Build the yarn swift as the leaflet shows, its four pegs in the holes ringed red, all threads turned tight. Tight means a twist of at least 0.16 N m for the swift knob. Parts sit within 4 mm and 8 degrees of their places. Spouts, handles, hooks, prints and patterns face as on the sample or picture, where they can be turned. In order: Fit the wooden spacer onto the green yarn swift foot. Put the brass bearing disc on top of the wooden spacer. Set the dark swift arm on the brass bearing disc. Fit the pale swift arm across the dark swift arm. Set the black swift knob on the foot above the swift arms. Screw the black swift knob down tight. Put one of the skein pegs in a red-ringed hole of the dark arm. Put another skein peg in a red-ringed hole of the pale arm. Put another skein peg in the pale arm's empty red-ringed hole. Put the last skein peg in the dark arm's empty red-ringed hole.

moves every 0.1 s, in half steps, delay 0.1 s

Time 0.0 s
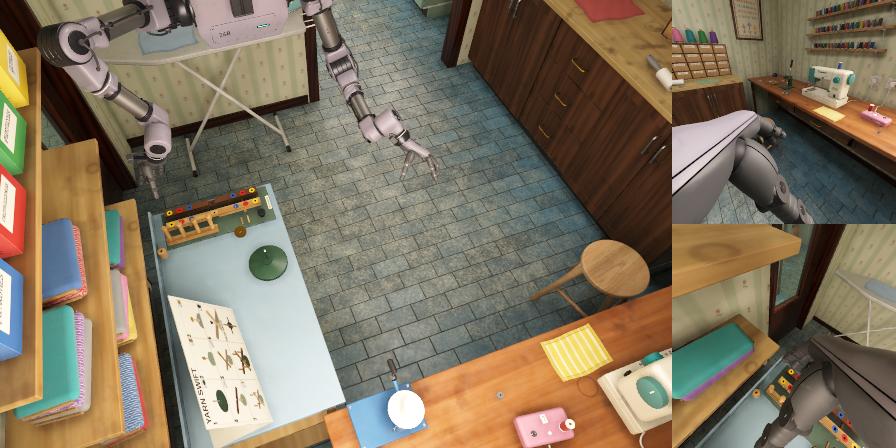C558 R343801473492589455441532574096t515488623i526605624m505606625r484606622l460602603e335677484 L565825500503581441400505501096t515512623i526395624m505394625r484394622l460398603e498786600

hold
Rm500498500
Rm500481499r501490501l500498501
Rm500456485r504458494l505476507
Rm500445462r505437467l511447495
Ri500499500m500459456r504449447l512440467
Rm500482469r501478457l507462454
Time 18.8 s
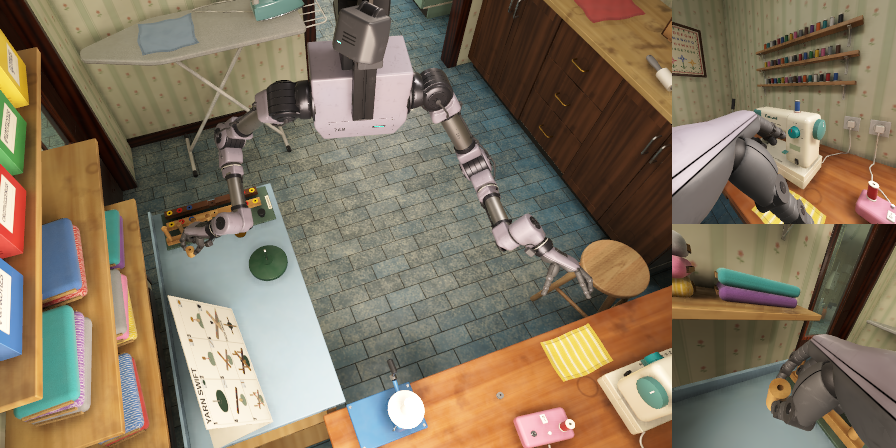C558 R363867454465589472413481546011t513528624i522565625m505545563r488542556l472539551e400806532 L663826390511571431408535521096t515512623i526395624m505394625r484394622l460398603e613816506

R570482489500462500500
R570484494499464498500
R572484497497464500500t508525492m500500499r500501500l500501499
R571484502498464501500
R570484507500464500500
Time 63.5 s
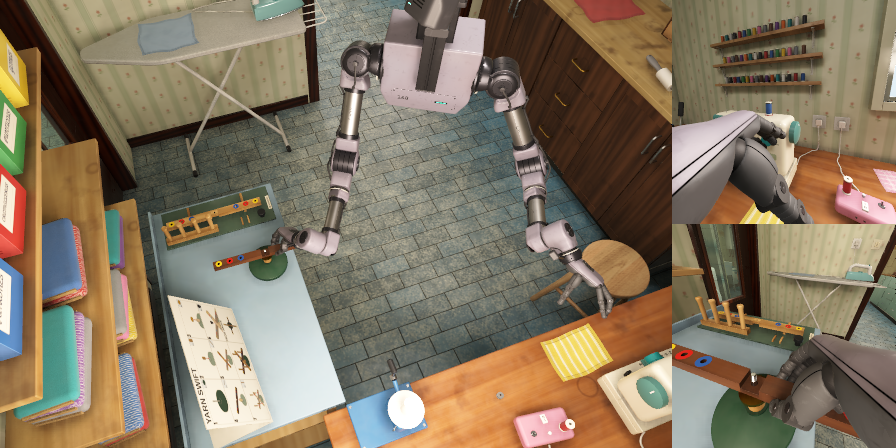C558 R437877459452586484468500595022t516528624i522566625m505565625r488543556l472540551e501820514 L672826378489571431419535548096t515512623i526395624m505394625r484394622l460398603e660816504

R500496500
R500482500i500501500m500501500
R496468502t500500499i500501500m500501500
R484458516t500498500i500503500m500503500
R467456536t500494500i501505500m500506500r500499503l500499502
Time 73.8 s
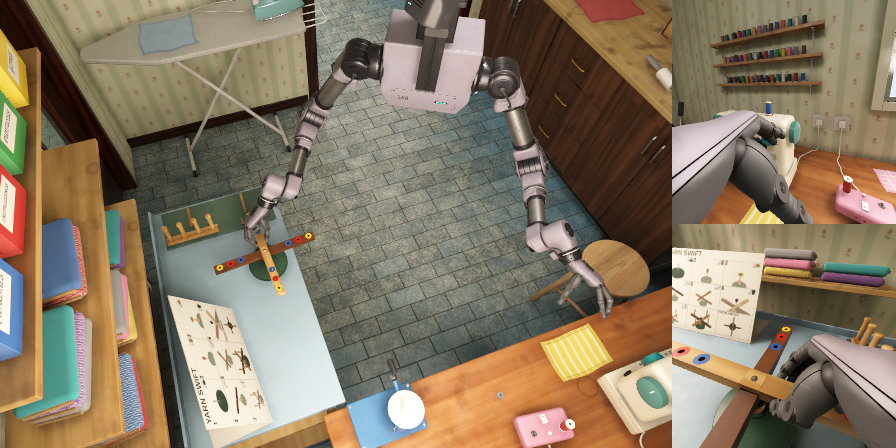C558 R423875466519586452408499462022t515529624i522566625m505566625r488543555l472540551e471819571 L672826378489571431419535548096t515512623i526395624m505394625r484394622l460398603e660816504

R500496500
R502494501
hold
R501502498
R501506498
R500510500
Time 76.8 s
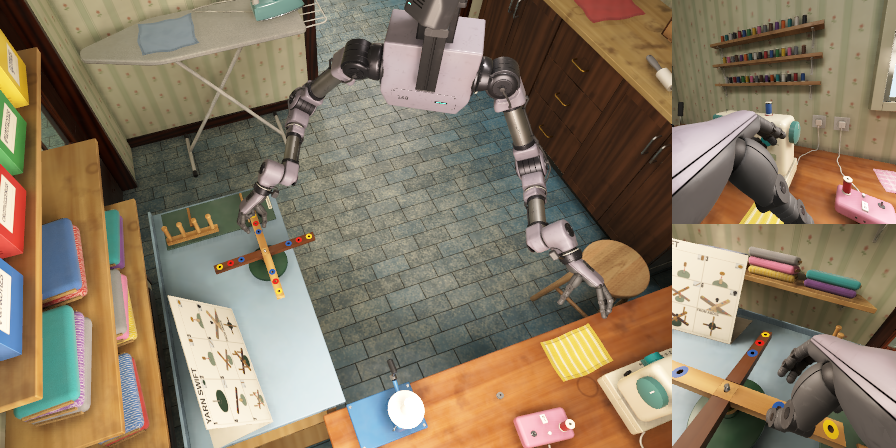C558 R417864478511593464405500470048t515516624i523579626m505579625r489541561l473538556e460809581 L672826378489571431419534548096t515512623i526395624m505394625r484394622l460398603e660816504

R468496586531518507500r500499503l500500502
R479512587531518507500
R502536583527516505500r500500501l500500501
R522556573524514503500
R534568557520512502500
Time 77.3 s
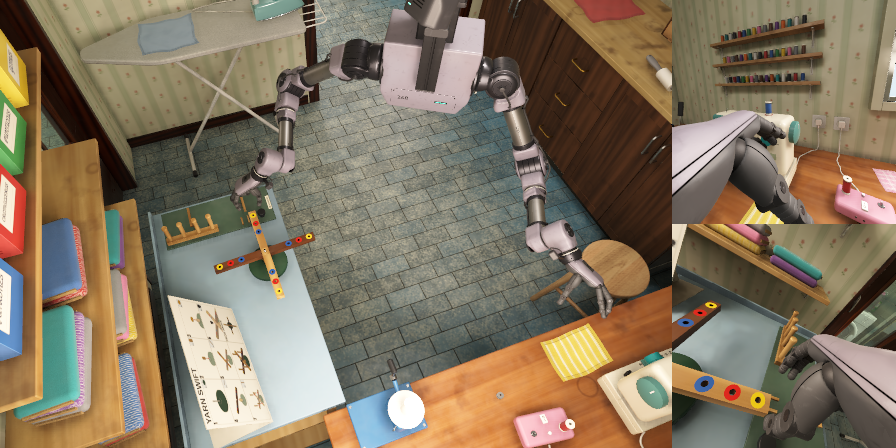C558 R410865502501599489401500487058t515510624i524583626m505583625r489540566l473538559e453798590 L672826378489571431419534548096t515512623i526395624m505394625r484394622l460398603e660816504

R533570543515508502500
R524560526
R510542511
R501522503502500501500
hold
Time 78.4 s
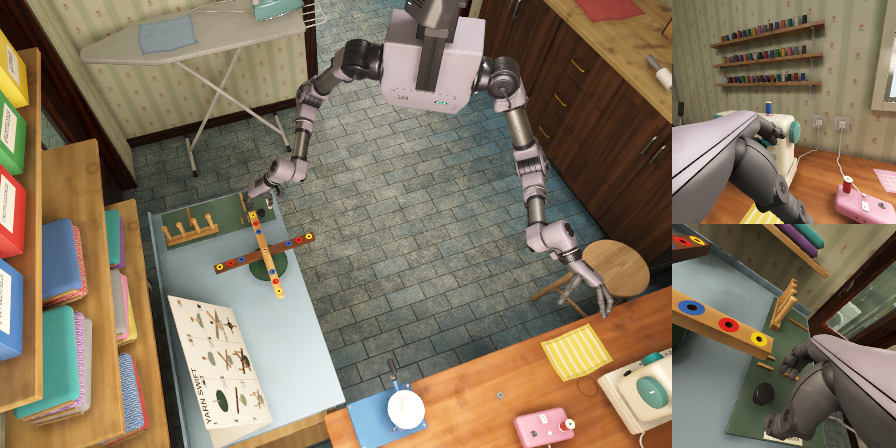C558 R417883513500600501400500493058t515510624i524583626m505583625r489540566l473538559e469812589 L672826378489571431419535548096t515512623i526395624m505394625r484394622l460398603e660816504

R500536484i500496500m500495500
R501532487t500504500i500495500m500495500
R500518493t500504500i499495500m500495500
Ri499495500m500495500
R500500500t500504500i499494499m500495500
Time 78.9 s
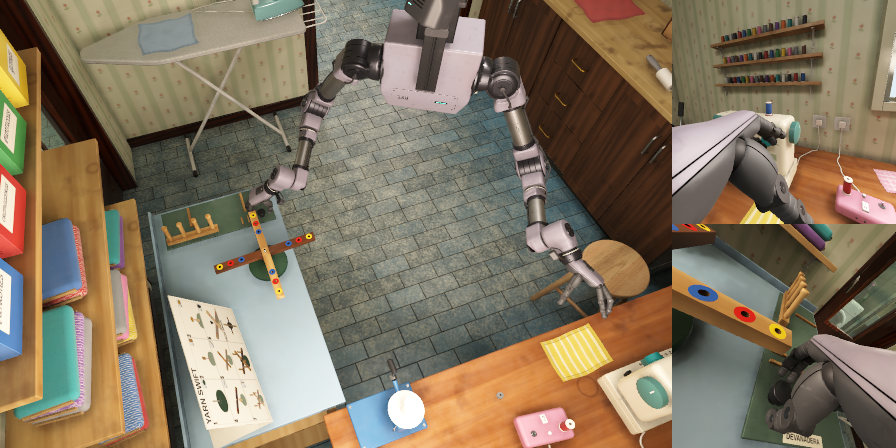C558 R417890510500600500400500494043t515518624i523576626m505575625r489540566l473538559e474817583 L672826378489571431419535548096t515512623i526395624m505394625r484394622l460398603e660816504

Rt500504500i499493499m500495500
Rm500495500
Rt500504500i500496500m500495500
Rt500504500i500497500m500495500
Rt500504500i500497500m500495500
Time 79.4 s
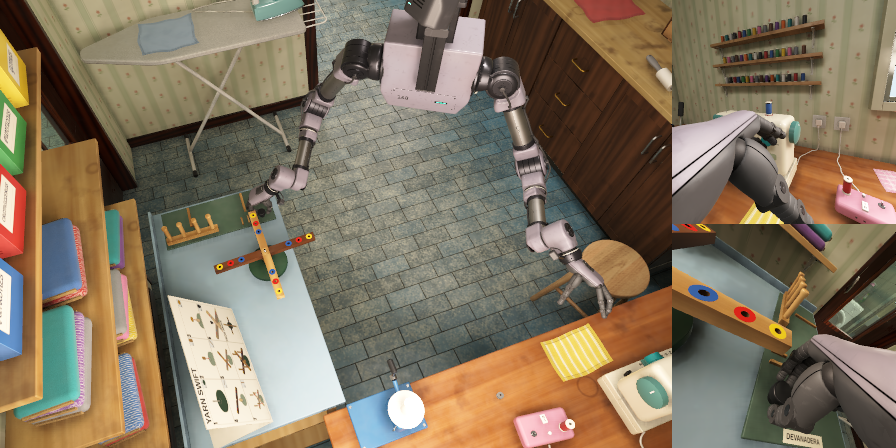C558 R417890510500600500400500494030t515523624i522568625m505568625r489540566l473538559e474817583 L672826378489571431419535548096t515512623i526395624m505394625r484394622l460398603e660816504

Rt500504500i500496500m500495500
Rt500499500m500500499
Ri500496501
Rt500506499i500499500m500497499
Rt501514498i500498499m500493499r500500498l500500498
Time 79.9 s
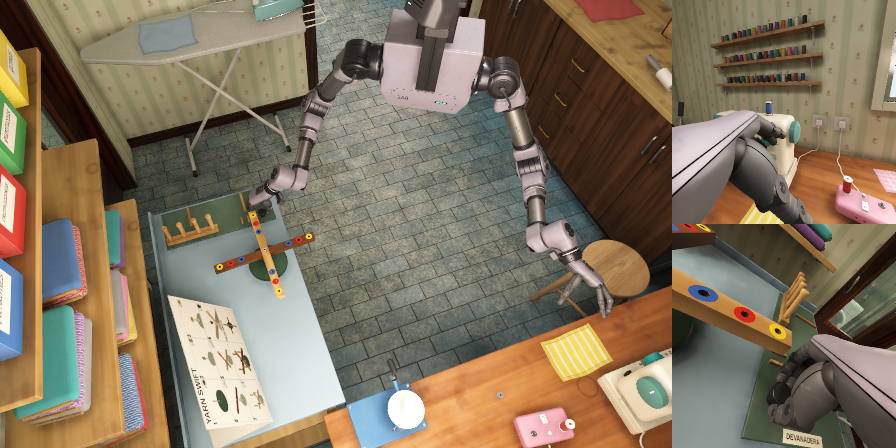C558 R417890510500600500400500494028t515522625i522564626m505566625r489540566l473538559e474817583 L672826378489571431419535548096t515512623i526395624m505394625r484394622l460398603e660816504

Rt501513498m500494499r500500497
Rt501512497i500496498m500493498l500500497
Rt501512497i500495498r500500497
R500498500t501513497m500492497r500500497l500500498
R500484500i500495499l500500498
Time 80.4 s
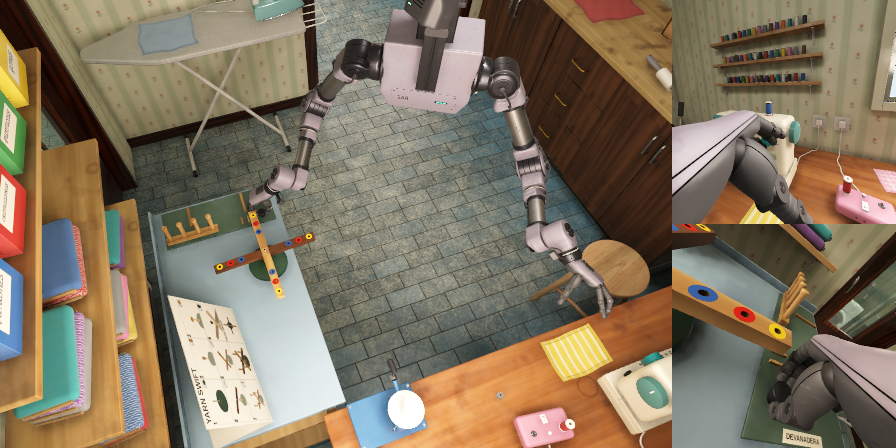C558 R417890510500600500400500494025t515526624i522565625m505565626r489540562l473538556e474817583 L672826378489571431419535548096t515512623i526395624m505394625r484394622l460398603e660816504

R503464499r500500497l500500498
R515440495500496500500t501514497i500494499l500500498
R534424490500492500500m500491497r500501497l500501498
R553422485501486498500t501515496l500501498
R568422480499482497500t501517495i499493498m500490496r500501498l500501498
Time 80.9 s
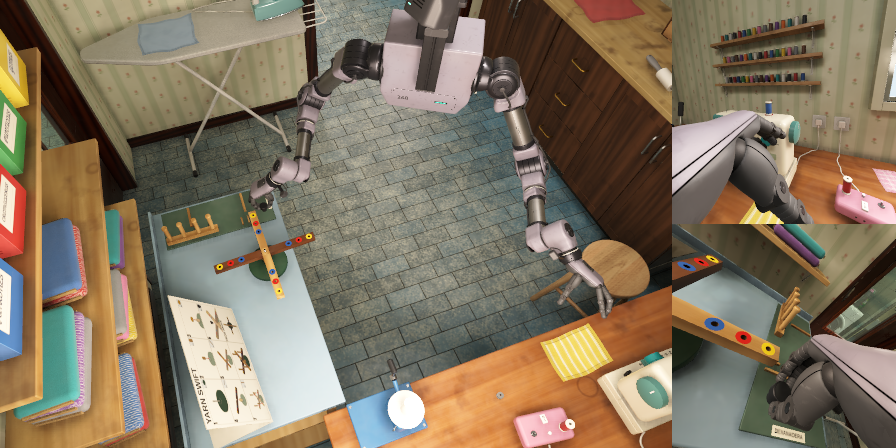C558 R422876508500600500401500489024t515526625i522565625m505565626r488540558l473538553e470813588 L672826378489571431419534548096t515512623i526395624m505394625r484394622l460398603e660816504

R573422475499480497500r500501499
R570426472501478498500r500501499l500501499
R559432456500472500500r500501499
R543444442500466500500
R520464435501464498500
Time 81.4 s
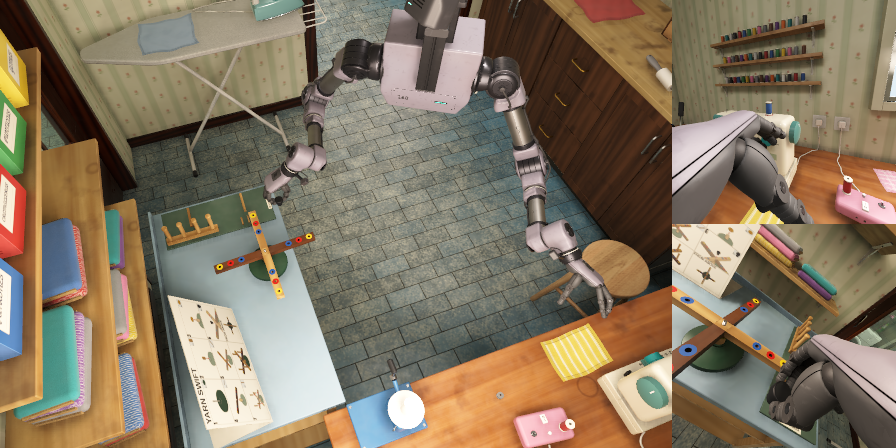C558 R440856499500600500405500467024t515526624i522565625m505565626r488542556l472540551e474814590 L672826378489571431419535548096t515512623i526395624m505394625r484394622l460398603e660816504

R500482430499462497500
R480498428499462497500
R472506425501462498500
R469510423498462499500
R467512422498462499500
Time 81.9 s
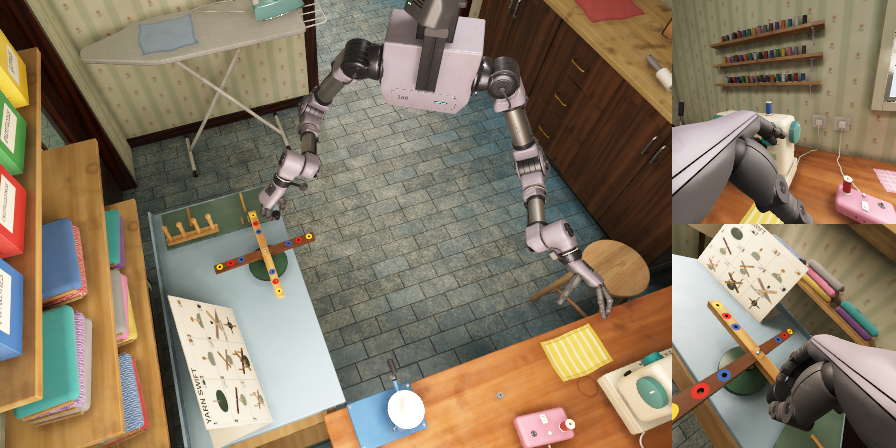C558 R437853480502600501423502436024t515526624i522565625m505565626r488542556l472540551e470817577 L672826378489571431419535548096t515512623i526395624m505394625r484394622l460398603e660816504

R466514424498464499500
R466514424498464499500
R468518428498464499500
R472522437500468500500
R482530459500480500500
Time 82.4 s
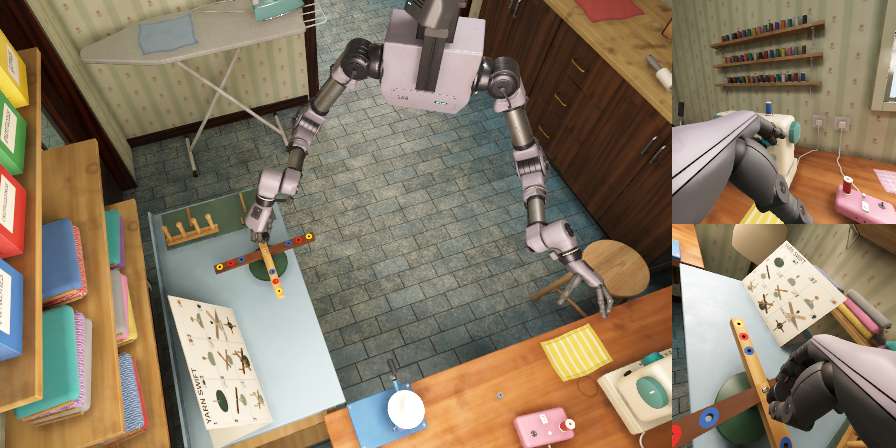C558 R428857460503600501450503414024t515526624i522565625m505565626r488542556l472540551e466818559 L672826378489571431419535548096t515512623i526395624m505394625r484394622l460398603e660816504

R492534482499492502500
R499524497
R500510500500500500500
hold
hold
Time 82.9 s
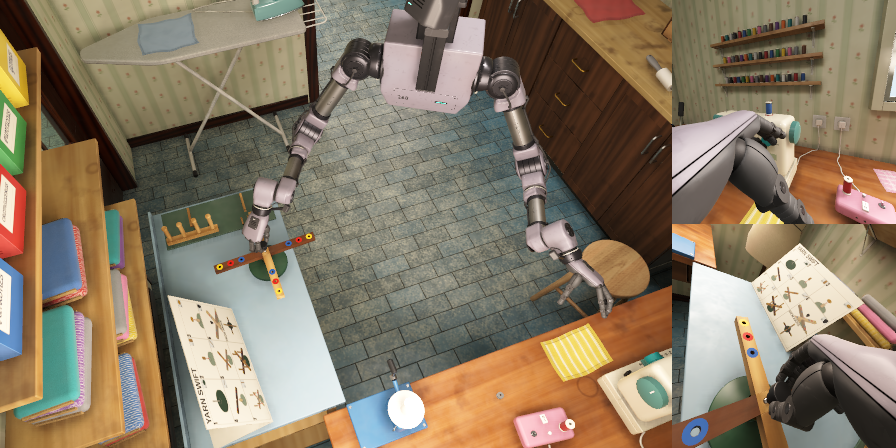C558 R427863455503600502455503410024t515526624i522565625m505565626r488542556l472540551e468819552 L672826378489571431419535548096t515512623i526395624m505394625r484394622l460398603e660816504

hold
hold
R502502501498500503500m500489495r500501500l500501500
R504504500497498505500
R504508500
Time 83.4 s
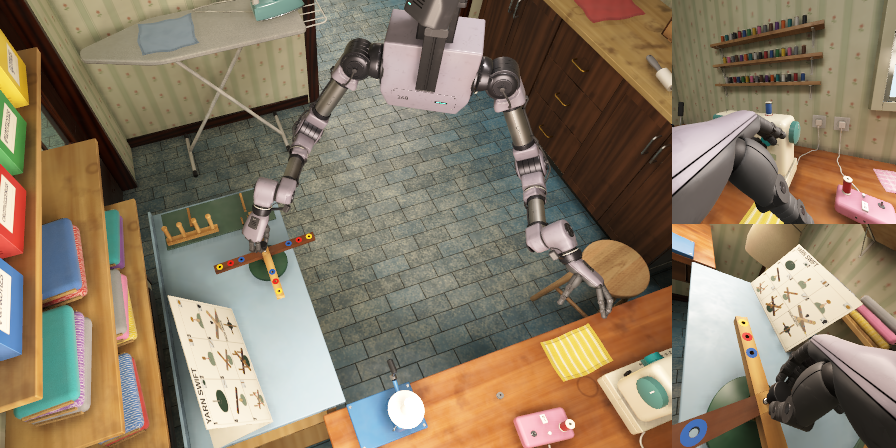C558 R427863456501600501456501410024t515526624i522565625m505564625r488543556l472540551e468819552 L672826378489571431419535548096t515512623i526395624m505394625r484394622l460398603e660816504

R503510499499500502500
R500510500
R500510500
R500508500
R500508500
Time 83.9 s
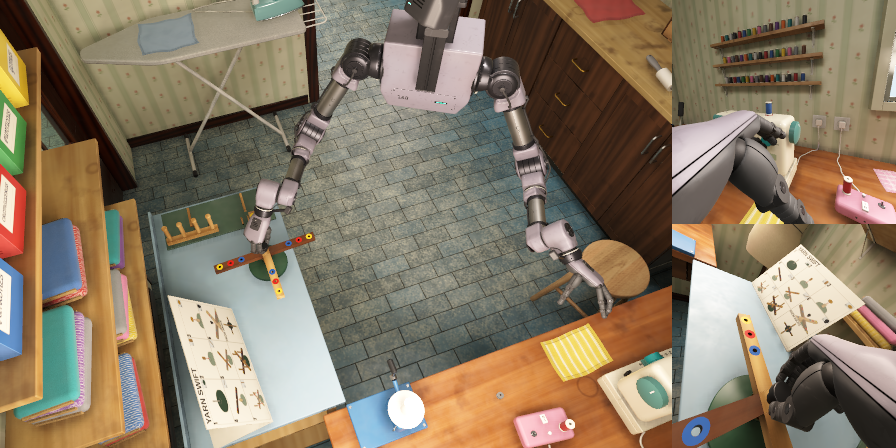C558 R427866455500600500456500410024t515526624i522565625m505564625r488543556l472540551e470820552 L672826378489571431419535548096t515512623i526395624m505394625r484394622l460398603e660816504

R500506500
hold
hold
R502502501500520500500
R502502501500544500500
R500502500500566500500
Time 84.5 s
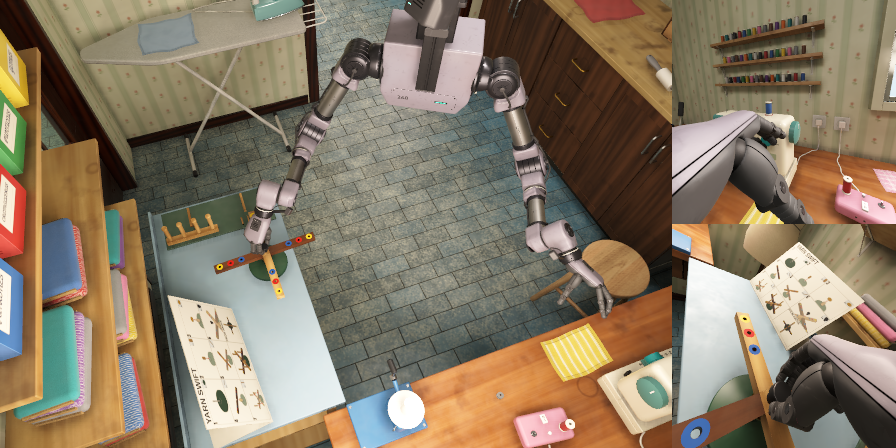C558 R427867455500600500451500413024t515526624i522565625m505564625r488543556l472541551e471821552 L672826378489571431419535548096t515512623i526395624m505394625r484394622l460398603e660816504

R500502500500580500500
R502502501500588500500
R501502503500588500500
R502502501502576501500
R502502501502556501500
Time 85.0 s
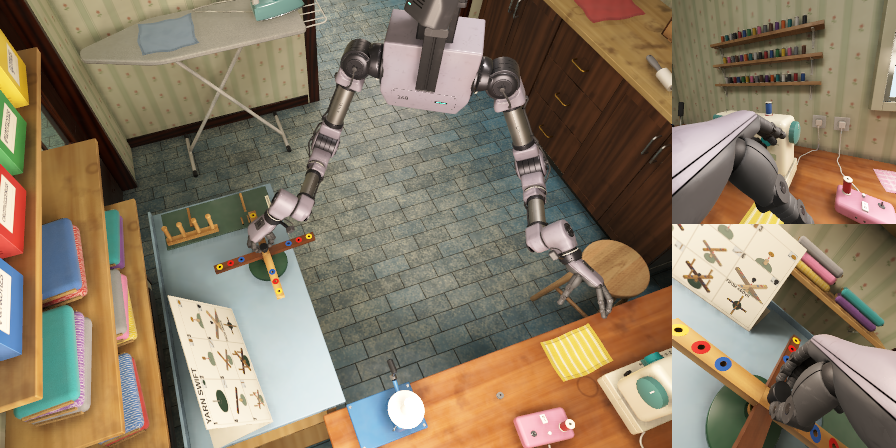C558 R427867455500600499405500468024t514526624i522565625m505564625r488543556l472541551e484825539 L672826378489571431419535548096t515512623i526395624m505394625r484394622l460398603e660816504

R502502501502532501500
Rt503516496
hold
hold
R496504500499500497500t501508498i500497499m500494498
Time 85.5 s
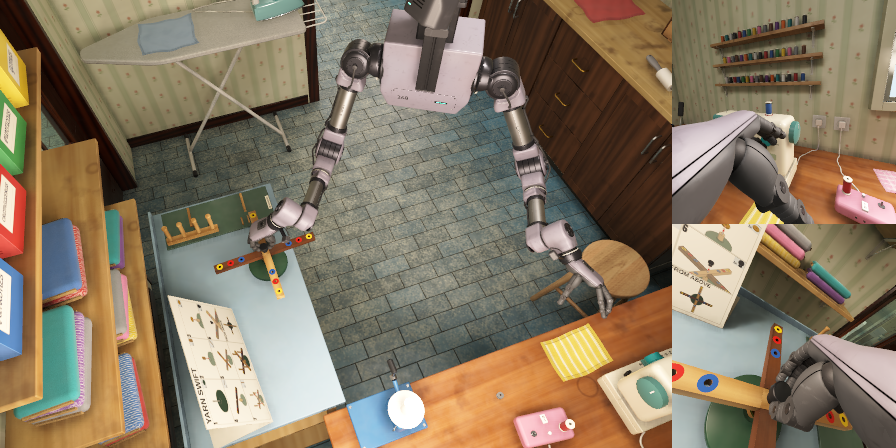C558 R427867455499600500400499493024t515526624i522565625m505564625r488543556l472541551e487824531 L672826378489571431419535548096t515512623i526395624m505394625r484394622l460398603e660816504

R489506498t499500500i500499500m500500501
R483506493500498500500t499500500i500501500m500501500
R479506488500496500500m500503501
R474500485500494500500t501503499i500503500
R474498485499494502500i500503500m500502500
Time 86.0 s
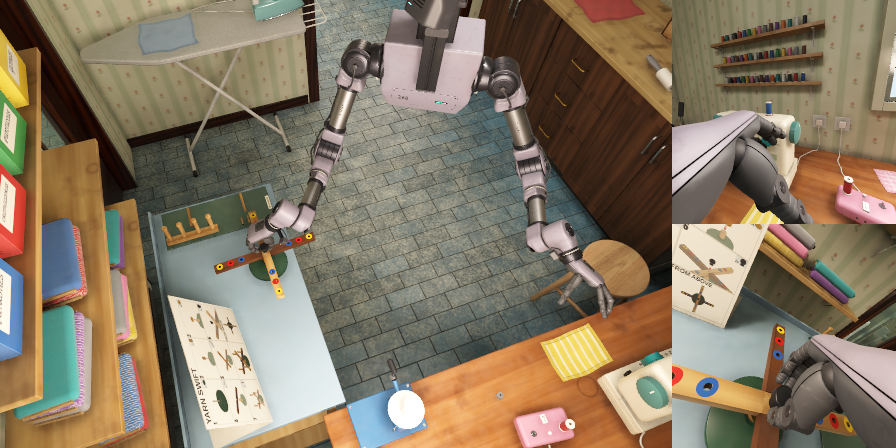C558 R425868454501600500400501492032t513518625i522565625m505565625r488543556l472541551e485823530 L672826378489571431419535548096t515512623i526395624m505394625r484394622l460398603e660816504

R474498489499494502500t502506499i501506500m500505500
R473498495499494502500t501507499i501508501m500509500r500498504l500498504
R474498505501494503500t500508499r500497506l501497506
R477498515501494503500t498509499i500504500r500498507
R482500522501494503500t495510499r500499506l500499504
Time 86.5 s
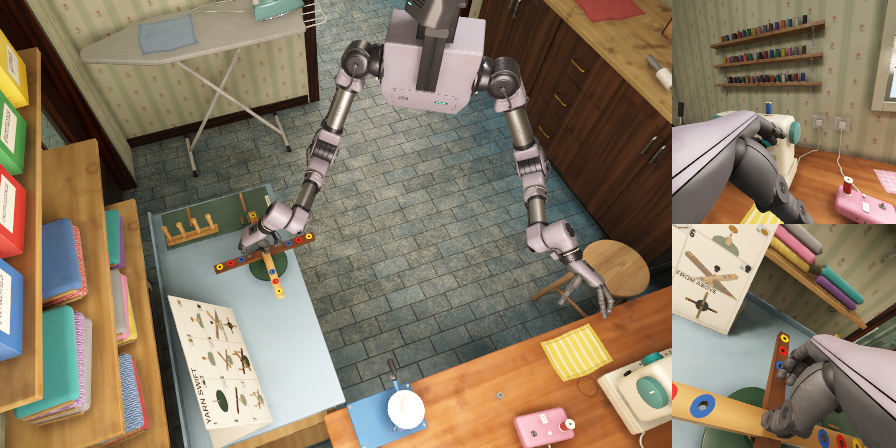C558 R420868451501600499401501487046t519513625i523574626m505574625r488541559l473538555e482821528 L672825378489571431419535548096t515512623i526395624m505394625r484394622l460398603e660816504

R485500529502494501500t494509499l500500503
R492500533502494501500t489509499
R497502536503492502500t486508499r500500501
R504504533t483507499r500500501
R509508528504492500500t481505499
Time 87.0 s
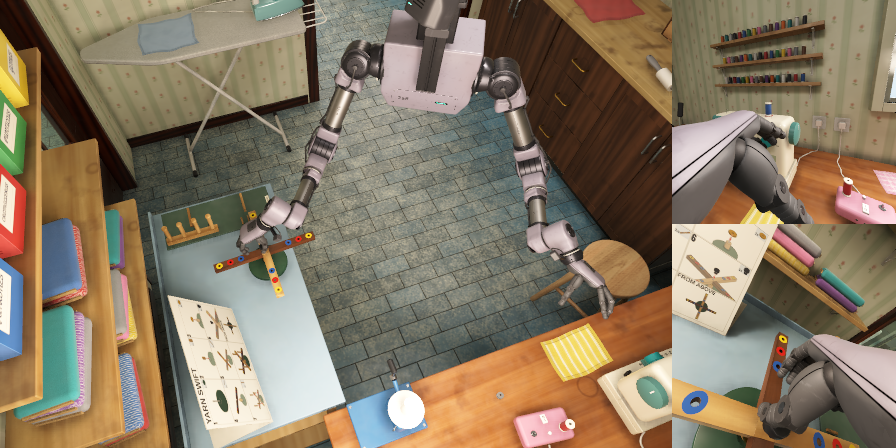C558 R419867453501600497401500483041t527519624i523575625m505575625r489540565l473538559e480822533 L672825377489571430419535548096t515512623i526395624m505394625r484394622l460398603e660816504

R511510521504490500500t480503499
R511510513t480502498
R508510507505492503500t480499499
R504510500505492503500t482496499
R497508498503492502500t483496499
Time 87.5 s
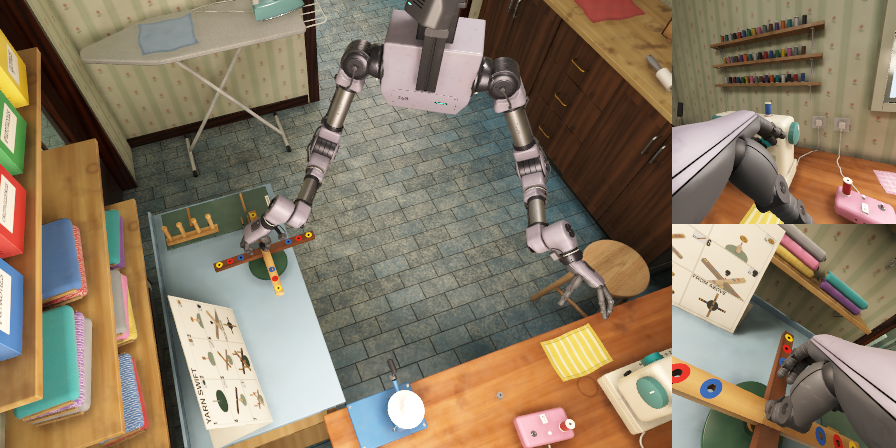C558 R423867453501600498402501479037t519523624i523575625m505575625r489540566l473538559e483823534 L672825377489571430419535548096t515512623i526395624m505394625r484394622l460398603e660816504

R486502492502492501500
R479500488501492503500t495507499
R478498490501492503500t498512499
R474498496499492502500t501517500
R470498503499494502500t504522500
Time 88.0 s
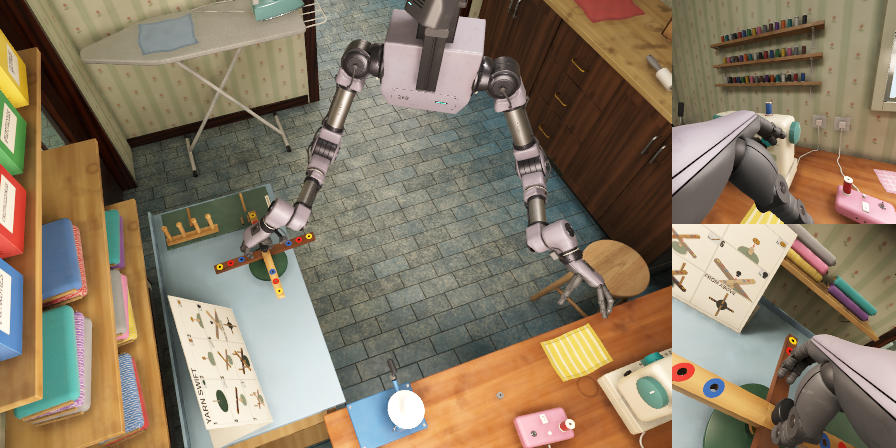C558 R423868451501600500404501473056t502505623i523575625m505575625r489540566l473538559e483822531 L672825378489571431419535548096t515512623i526395624m505394625r484394622l460398603e660816504

R471498511501494503500t506527500
R472498516500492504500t508531499
R476498521500492504500t509536498
R479498524500492504500t508539496
R485500521t506542495
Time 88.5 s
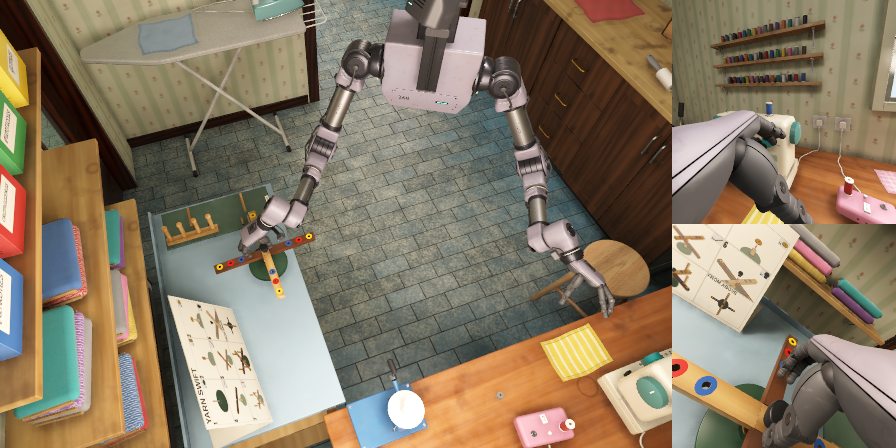C558 R421868453503600500405502469061t512499624i523575625m505575625r489540566l473538559e480822534 L673825378489571431419535548096t515512623i526395624m505394625r484394622l460398603e660816504

R494498510497494505500t507543494
R508496495496494502500t510529493
R520500493499494502500t503504499
R521502492500494500500t501491503
R518504485500494500500t500483506
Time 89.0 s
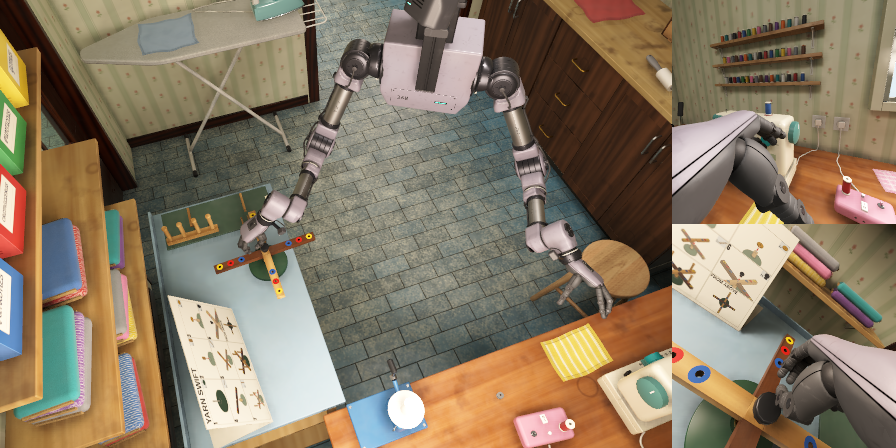C558 R420868456500600499407500463013t518547616i523575625m505575625r489540566l473538559e479823539 L672826378489571431419535548096t515512623i526395624m505394625r484394622l460398603e660816504

R519508479500494500500t500476508
R517510480t500471508
R509512484501496498500t499468507
R498512492503494499500t496469504
R484504495502494501500t495480500
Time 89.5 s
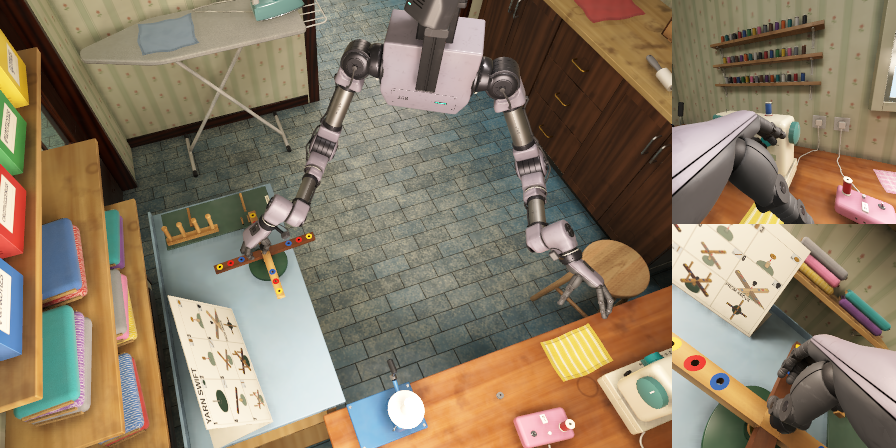C558 R423868450501600499409500459036t520524624i523575625m505575625r489540566l473538559e482823534 L672825378489571430419535548096t515512623i526395624m505394625r484394622l460398603e660816504

R478500498499494502500t495489499
R480500507t496497499
R482502515500494500500t495504500
R485502521502494501500t494509500
R486502527502494501500t493512500
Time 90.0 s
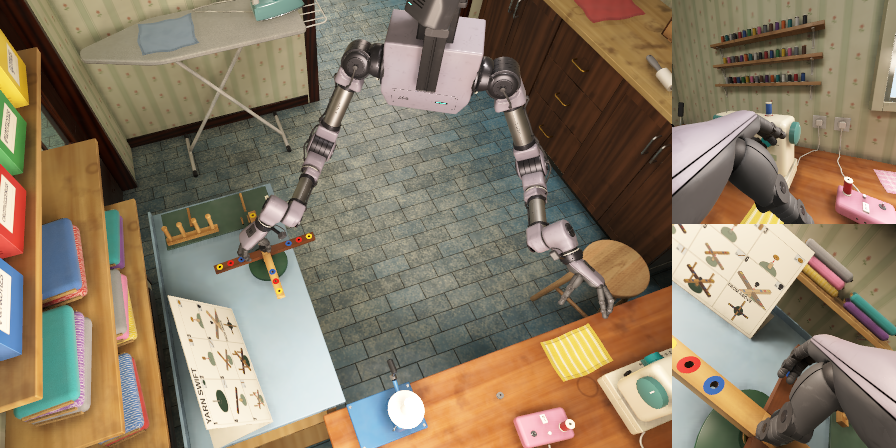C558 R420868449501600499411501455059t520501624i523575625m505575625r489540566l473538559e479822534 L672825378489571431419535548096t515512623i526395624m505394625r484394622l460398603e660816504

R490502529501492503500t489516500
R493502528502492504500t488519500
R498502520501492503500t489523499
R507498504499492502500t498522499
R518498492500494500500t502514499
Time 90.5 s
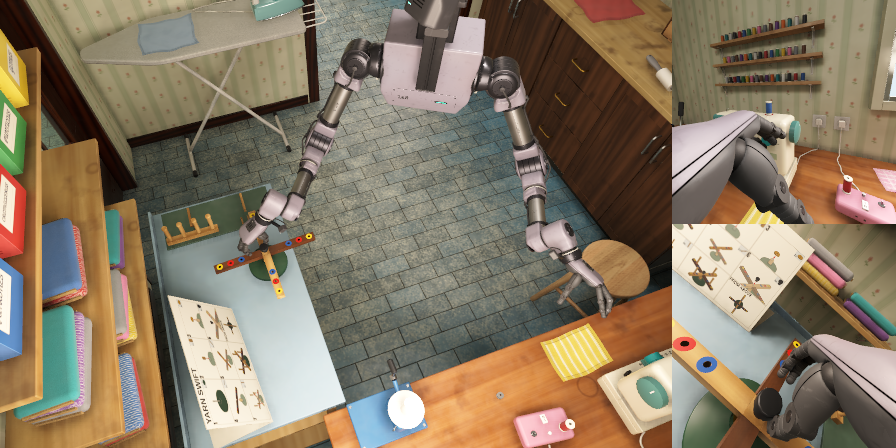C558 R420869456501600500413500451046t509514624i523575625m505575625r489540566l473538559e477822541 L671826378489571431419534548096t515512623i526395624m505394625r484394622l460398603e660816504

R522500487500494500500
R517498480t506505500
R516496477498496499500t509504500
R521494492498494499500t512505500
R521492512t512508500
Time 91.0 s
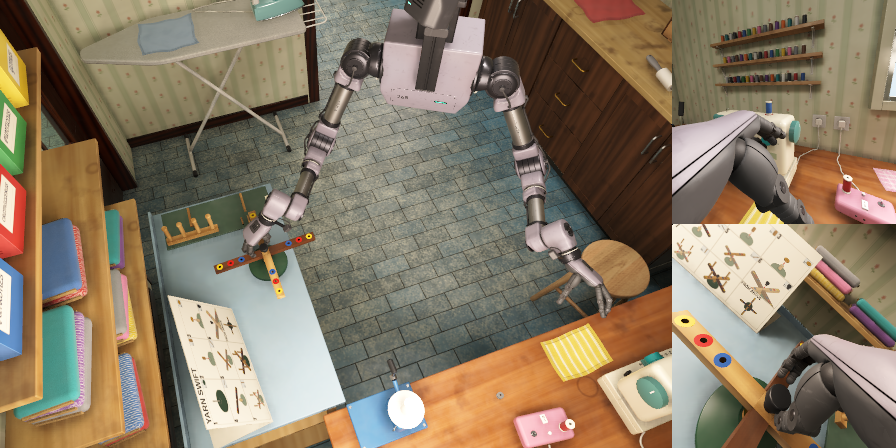C558 R424869454501600501416501446042t506518624i523575625m505575625r489540566l473538559e480823541 L672826379489571431419535548096t515512623i526395624m505394625r484394622l460398603e660816504

R510494518500498500500t507506499
R504498509
Rt499495501
Rt497493501
hold
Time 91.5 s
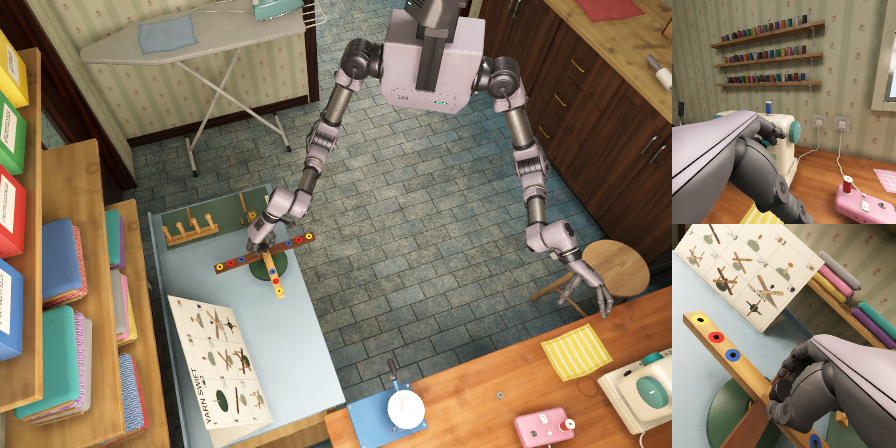C558 R427868456500600500417500444036t518524624i523575625m505575625r489540566l473538559e481824544 L672826378489571431419535548096t515512623i526395624m505394625r484394622l460398603e660816504

Rt498497500
Rt499502500i500499500m500498500
R499496502t499505500i500496500m500495500
R497492501500502500500t500505500m500495500
Rt500505500i500496500m500495500
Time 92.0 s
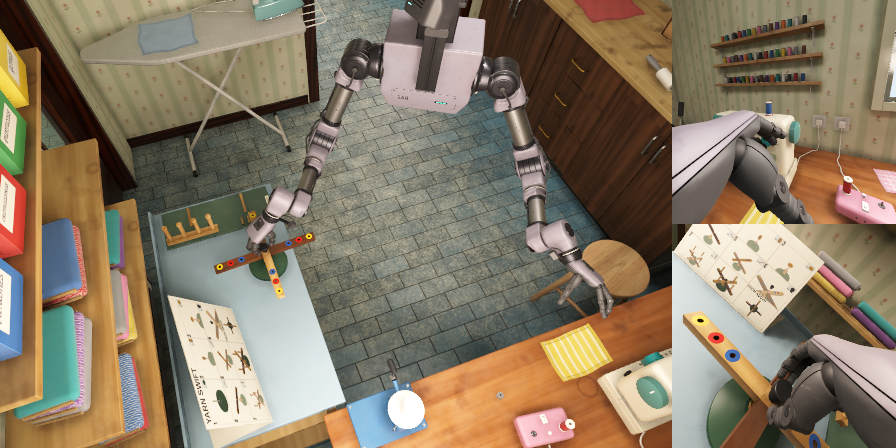C558 R427867456501600500417500444036t515522624i523573625m505572625r489540566l473538559e481824544 L672826378489571431419535548096t515512623i526395624m505394625r484394622l460398603e660816504

Rt500504500i500496500m500495500
R500500500500504500500t500504500i500496500m500495500
R500500500500510500500t500499500i500496500m500495500
R500502500500526500500i500496500m500497500
R500504500500546500500i500496500m500500499
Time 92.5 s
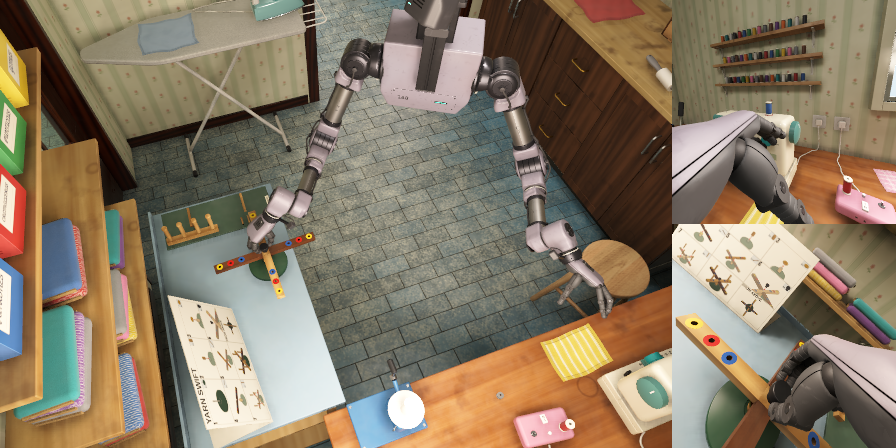C558 R427867456501600500414500450028t515524625i522567625m505566626r489540566l473538559e481824544 L672826378489571431419535548096t515512623i526395624m505394625r484394622l460398603e660816504

R502504501500572500500t501506499i500499500m500498499
R502502501500590500500t501515497i500495499m500493498r500500498l500500498
R502500501502598501500t502522494i499491497m500489496r500500497
R500500500503598499500t502523493i499489496m500488495l500500497
R500500500503600499500t503523493i499488496m500487495r500500497
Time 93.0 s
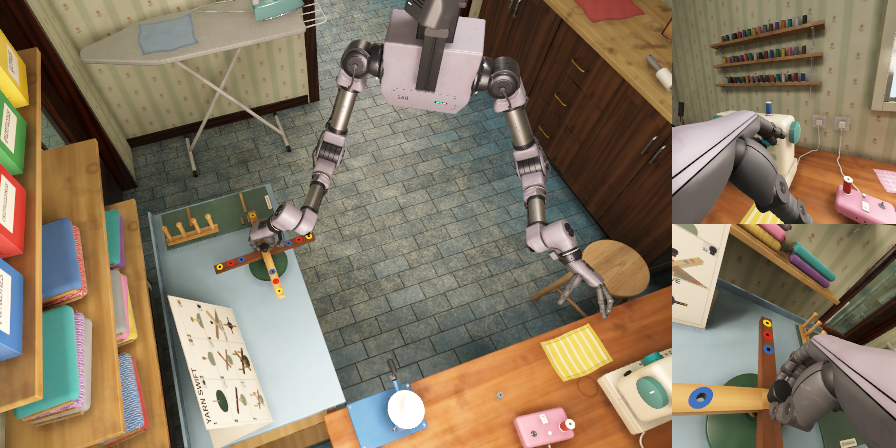C558 R427867456501600499402501522024t514526624i522566625m505565625r489540564l473538558e488822527 L672826378489571431419535548096t515512623i526395624m505394625r484394622l460398603e660816504

R500500500502598501500r500500497l500500498
R502498501502580501500l500500498
R502498501501560498500r500500497l500500498
R500498500501534498500
Rm500488495r500501497l500501498
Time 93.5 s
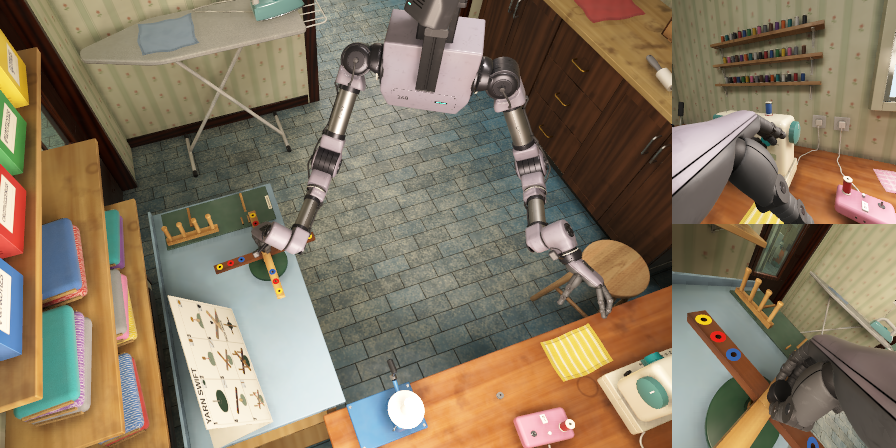C558 R427867456500600499442501582024t515526624i522566625m505564625r489540560l473538554e485810505 L672826378489571431419535548096t515512623i526395624m505394625r484394622l460398603e660816504

R502498501500502500500
hold
R500500500r500501499l500501498
hold
hold
R498498503t502517496i499491498m500491497r500501499
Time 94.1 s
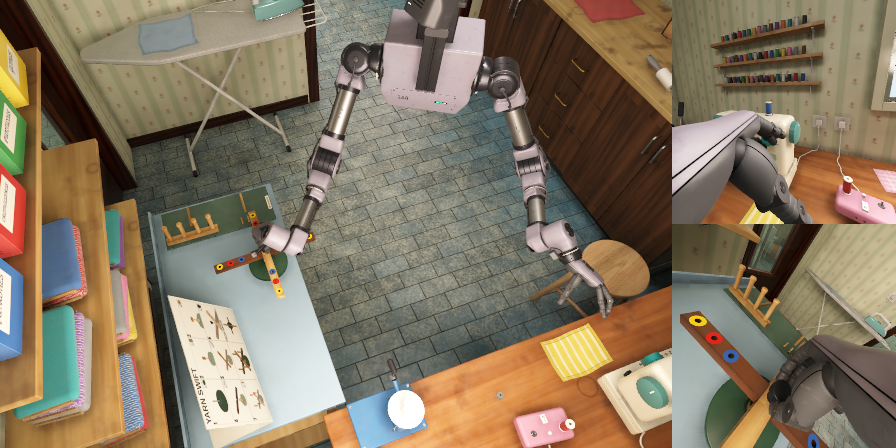C558 R427867456500600500444501583024t515526624i522566625m505564625r488542557l472539551e484808504 L672826378489571431419535548096t515512623i526395624m505394625r484394622l460398603e660816504

R493498508502498501500t500506499i500497499m500497499r500500499
R483500509502490501500t500500499i500501500m500501500r500499500l500500501
R473500510502480501500t500501500r500499501
R467500508500474500500t501502499i500503500m500502500
R465500507500472500500i500502500m500502500
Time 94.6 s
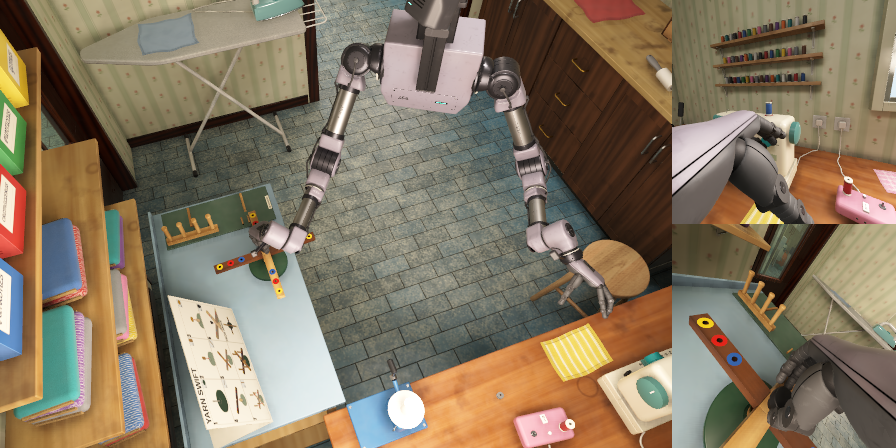C558 R424867457501600500435501576034t513517625i522566625m505564625r488541557l472539552e484810506 L672825378489571431419535548096t515512623i526395624m505394625r484394622l460398603e660816504

R470502512501472503500t502507499i500504500m500504500
R475502515501472503500t501507499i501507500m500509500r500499503l500499502
R485502521502474501500t498507499i501507501m500509500r500499505l500499504
R493504524502472501500t496507499r500499506l500498505
R504504525503472499500t494506499r500500505l500499505
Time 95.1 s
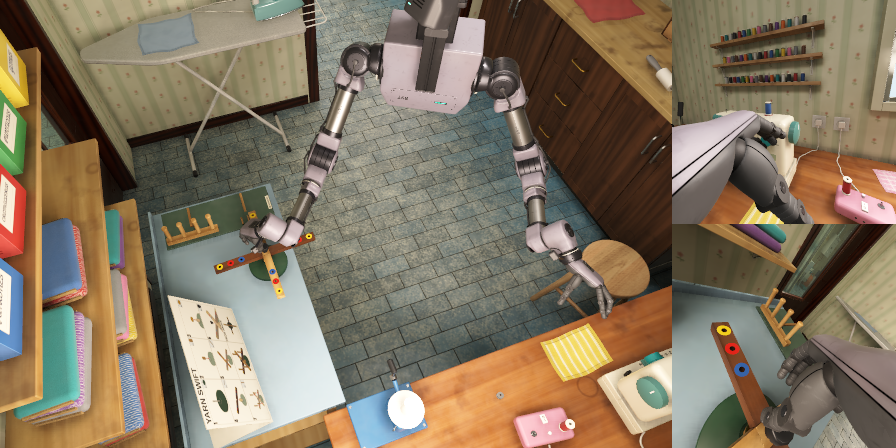C558 R417867458500600499419500558043t522516625i523574625m505574625r489540561l473538555e481814513 L672825378489571431419535548096t515512623i526395624m505394625r484394622l460398603e660816504

R513506526503472499500t490505499i500501500r500500504
R520506521501470498500t487500500l500500502
R526508511501470498500t489493501
R526508495501470498500t493490501r500500501
R521504484498472499500t497489501
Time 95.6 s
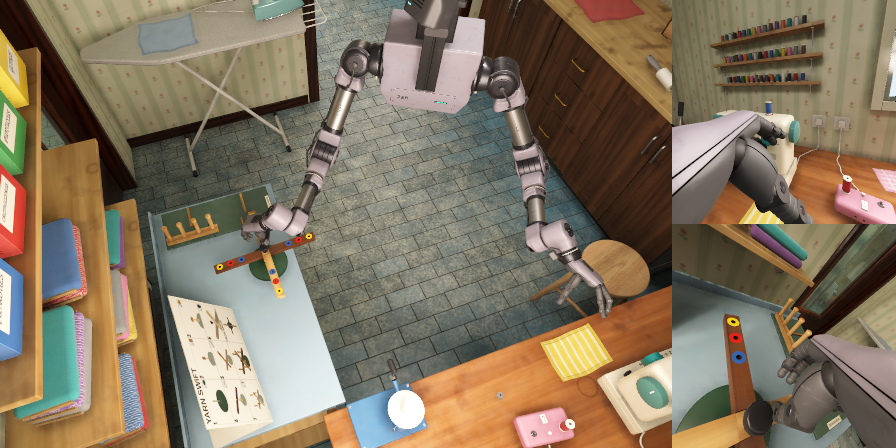C558 R420867463500600501407500536036t511525623i523575626m505575625r489540565l473537559e483820525 L672826378489571431419535548096t515512623i526395624m505394625r484394622l460398603e660816504

R511500477498472499500t500492500
R506500474500472500500t502493501
R502500469499472502500t504496501
R496500467499474502500t506499501
R490500471500474500500t507503500
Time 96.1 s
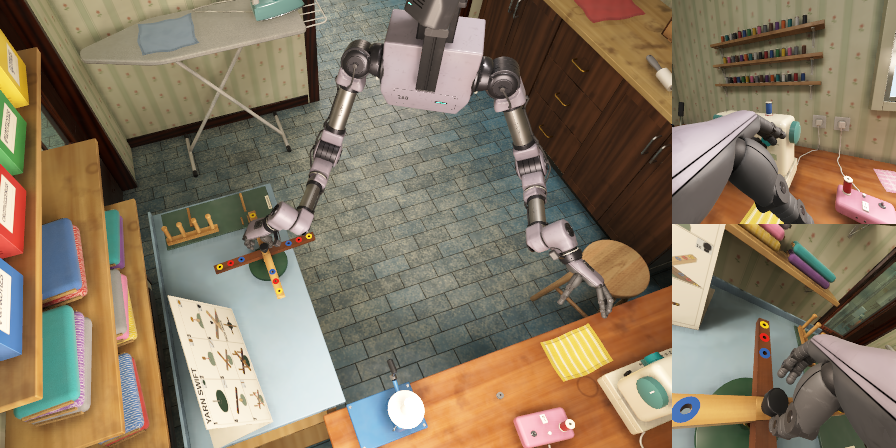C558 R423868456500600500401500510049t509511624i523575626m505575625r489540566l473537559e485822527 L672826378489571431419535548096t515512623i526395624m505394625r484394622l460398603e660816504

R482498475500474500500t507506500
R479498485500474500500t505508500
R476498493499474502500t503510500
R477500503499474502500t501512500
R481500512500474500500t498512499
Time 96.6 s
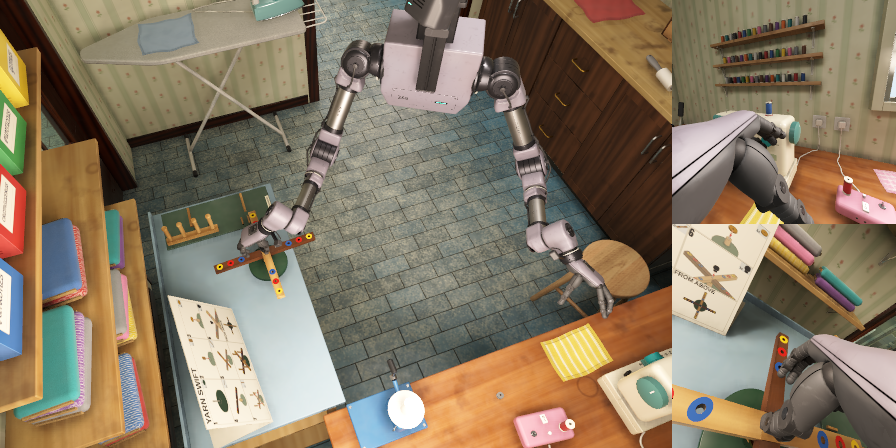C558 R419868451500600500401500485049t519511625i523575626m505575625r489540566l473537559e482821527 L672825378489571431419535548096t515512623i526395624m505394625r484394622l460398603e660816504

R485502521500472500500t496510499
R489502526502472501500t495508499
R496502530503472499500t492503500
R509506528503472499500t491495501
R521510519501472498500t489490501
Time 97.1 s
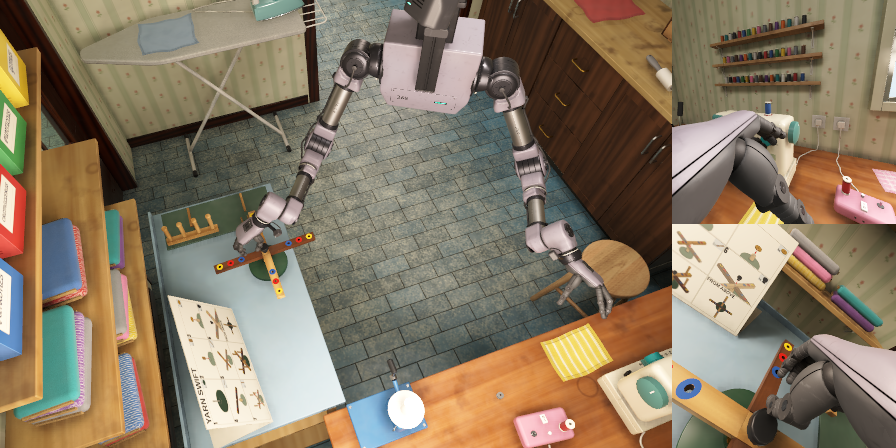C558 R416866454500600500408500461029t520531623i523575626m505575625r489540566l473537559e477822536 L671826378489571431419534548096t515512623i526395624m505394625r484394622l460398603e660816504

R528510507501472498500t491486501
R532510498500474500500t494482502
R530506488500474500500t499483502
R527504481499474497500t501488501
R522500478498474499500t504494500
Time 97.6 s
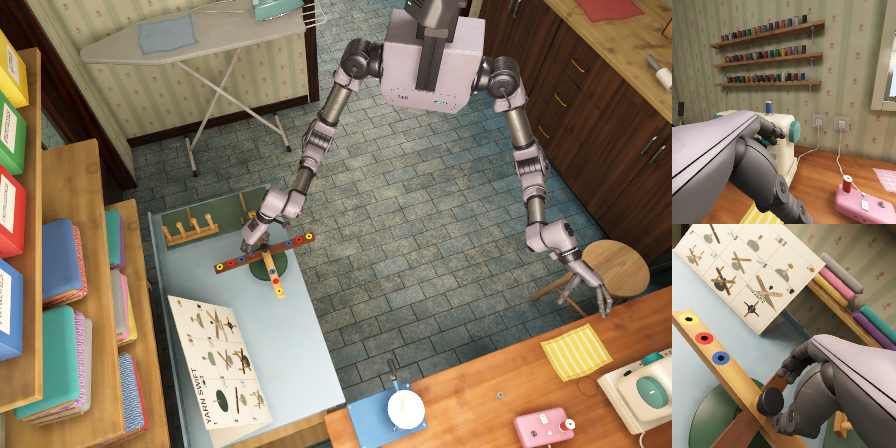C558 R423868454500600501421500439047t507514624i523575626m505575625r489540566l473537559e477823543 L672826378489571431419535548096t515512623i526395624m505394625r484394622l460398603e660816504

R519498500500474500500t506499500
R515496523500476500500t507503501
R509498524500486500500t505506501
R503500511t503507500
hold
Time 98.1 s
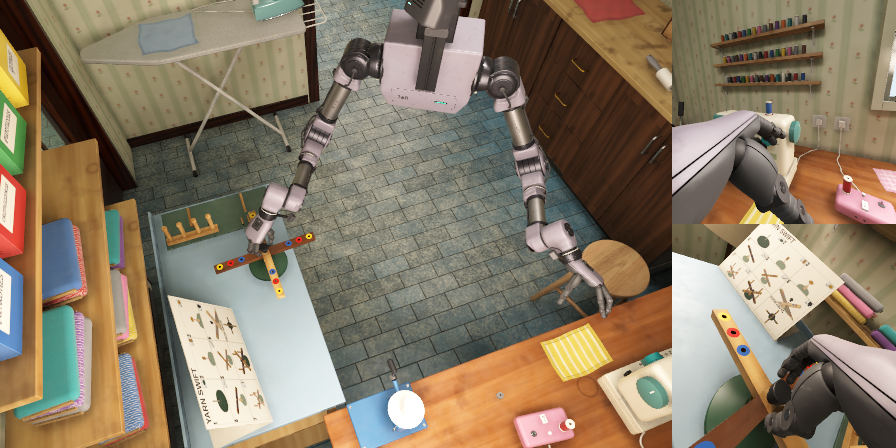C558 R427867456500600500434500425047t514514625i523575626m505575625r489540566l473537559e476823549 L672826378489571431419534548096t515512623i526395624m505394625r484394622l460398603e660816504

hold
Rt500502500
hold
hold
R494500494
